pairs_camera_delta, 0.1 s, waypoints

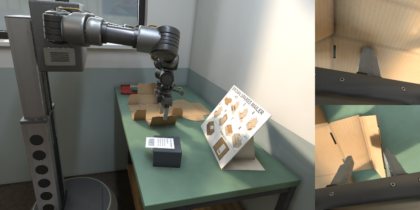R 31 50 1154, -7 90 43, 25 44 -86, 61. L 21 6 1400, -5 92 39, 25 39 -89, 0. Base. Camera 1407, 6 -92 -38

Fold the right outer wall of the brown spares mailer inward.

R: position x=-6 y=-6 z=+26 rotation rx=+0.2 ry=+0.0 rz=+0.3 grip=+1 | L: position x=-3 y=+10 z=+2 rotation rx=-0.5 ry=-0.2 rz=+0.6 grip=+1 | base forward=+1 left=+0 turn_left=+0.0
